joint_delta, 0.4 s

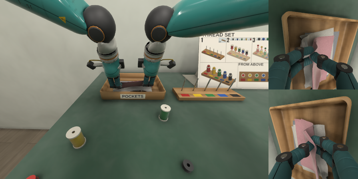R joints 83 34 -79 89 52 -70 -103, 572 -32 67, 49 4 -87, -87 -4 -49, 0, tips 0 -5 146, 12 3 147, -12 5 148. L joints 95 44 -99 98 -122 59 91, 557 99 66, 48 1 -88, 87 4 48, 0, tips 0 3 141, 12 -7 145, -12 -7 145. Torso joints 481. Base. Head 3 32. Camera 198 5 258, 85 5 -53, 5 -100 0

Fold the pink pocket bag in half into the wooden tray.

R502502501504502497501526t500483500i500518499m500516498 L502502501502503502499524t500519504i500487502m500486502 B500500500
